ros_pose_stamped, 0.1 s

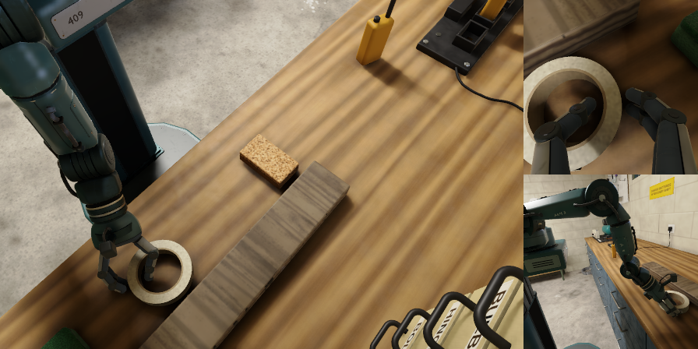R 508 -280 900, 59 -34 -73, -50 -87 0, 31, tips 0 -23 122, 10 23 123, -10 22 123. Camera 771 -270 1595, -29 37 -88, 76 65 2
pose: {position: {x: 0.5082, y: -0.2801, z: 0.8996}, orientation: {x: 0.898, y: -0.239, z: 0.356, w: 0.095}}
gripper: {position: 0.0310}
thumb: {thumb_x: 0.0000, thumb_y: -0.0230, thumb_z: 0.1221}
index: {index_x: 0.0097, index_y: 0.0225, index_z: 0.1233}
middle: {middle_x: -0.0097, middle_y: 0.0223, middle_z: 0.1234}

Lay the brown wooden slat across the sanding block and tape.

pose: {position: {x: 0.5060, y: -0.2780, z: 0.9128}, orientation: {x: 0.898, y: -0.243, z: 0.355, w: 0.096}}
gripper: {position: 0.0320}
thumb: {thumb_x: 0.0000, thumb_y: -0.0233, thumb_z: 0.1222}
index: {index_x: 0.0097, index_y: 0.0229, index_z: 0.1234}
middle: {middle_x: -0.0097, middle_y: 0.0233, middle_z: 0.1234}
